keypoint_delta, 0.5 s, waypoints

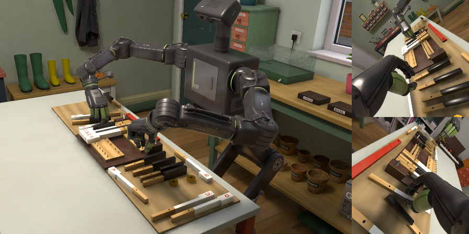R -292 637 1412, 1 100 -1, 55 -1 -83, 15, tips 15 32 124, 24 62 125, 6 62 125, -10 40 66, -22 39 59. L -84 555 1041, -11 98 16, 62 19 -76, 15, tips 15 -31 124, 24 -62 125, 7 -62 126, -10 -40 66, -21 -39 60. Base. Camera 675, 1 40 92, 100 -4 0

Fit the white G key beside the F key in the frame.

R500508501502500495497500503t500502500i500497500m500497500r500500499l500500499 L500500500t500500500i501499501m500500500l500500500 B500500500
